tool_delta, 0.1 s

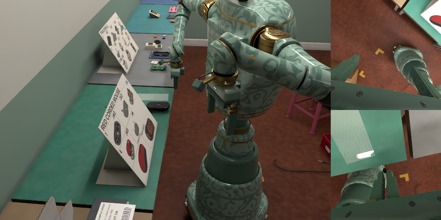R 51 861 1609, 0 100 1, 11 -1 99, 7. L 152 526 781, 0 100 0, -31 0 95, 110. Base. Camera 903, 0 53 85, 100 1 0

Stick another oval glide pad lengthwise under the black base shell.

R511479471499499499501 L500500500 B500500500
